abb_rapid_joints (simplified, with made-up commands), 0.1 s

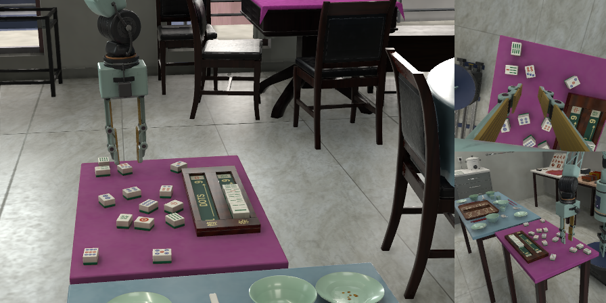R joints -51 50 102 -1 27 -68, 536 611 74, 2 0 -100, 86 50 2, 48. Torso joints 161. Base. Camera 1344 -1052 736, -29 90 -34, 95 31 0
MoveAbsJ [-50.6,50.4,101.8,-1.5,26.9,-68.4], v10, fine, tool0;
g_MoveTo 47.6;
Set_torso [160.6];
Set_base [0.0,0.0,0.0];

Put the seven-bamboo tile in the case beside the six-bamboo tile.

MoveAbsJ [-53.6,49.7,104.7,-0.3,25.8,-67.5], v300, fine, tool0;
Set_base [0.0,-0.2,0.0];
